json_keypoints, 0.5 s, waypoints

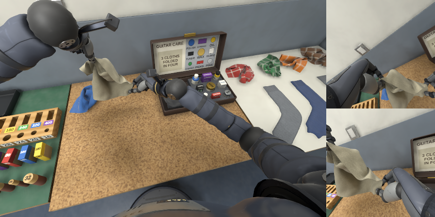R 554 68 172, 2 82 -57, 100 1 5, 0, tips 16 40 123, 17 54 124, 7 45 63, -10 43 56, -22 42 51. L 559 165 333, 20 5 -98, -95 -24 -21, 0, tips 15 -42 122, 17 -56 124, 7 -45 62, -10 -43 56, -22 -42 51. Base. Head -8 55. Camera 122 -10 627, 57 -8 -82, -14 -99 0
{"right": {"points": [551.1, -30.6, 240.7, 543.9, 67.6, 171.4, 563.9, 67.8, 172.5], "thumb": [16.0, 40.3, 123.1], "index": [17.1, 53.8, 124.4], "middle": [6.5, 45.0, 62.7], "ring": [-10.1, 43.1, 55.8], "little": [-21.8, 42.1, 50.6]}, "left": {"points": [534.6, 158.3, 450.9, 549.2, 162.2, 331.4, 568.2, 166.9, 335.6], "thumb": [14.8, -41.8, 122.2], "index": [16.6, -55.5, 123.8], "middle": [6.5, -44.7, 62.4], "ring": [-9.8, -42.7, 56.0], "little": [-21.6, -41.5, 50.9]}, "base": [0.0, 0.0, 0.000], "head": [-0.140, 0.958]}

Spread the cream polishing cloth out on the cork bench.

{"right": {"points": [542.2, -29.5, 322.5, 541.8, 38.4, 223.1, 561.6, 39.7, 226.0], "thumb": [19.0, 68.9, 108.8], "index": [22.0, 25.5, 108.2], "middle": [6.5, 44.7, 63.2], "ring": [-10.2, 43.4, 55.8], "little": [-20.9, 41.4, 51.1]}, "left": {"points": [531.4, 197.7, 430.8, 545.8, 195.9, 311.3, 565.4, 197.3, 315.3], "thumb": [18.9, -67.9, 109.0], "index": [21.5, -29.4, 109.9], "middle": [6.5, -44.8, 62.4], "ring": [-9.9, -43.0, 55.8], "little": [-21.2, -41.5, 50.8]}, "head": [-0.143, 0.957]}
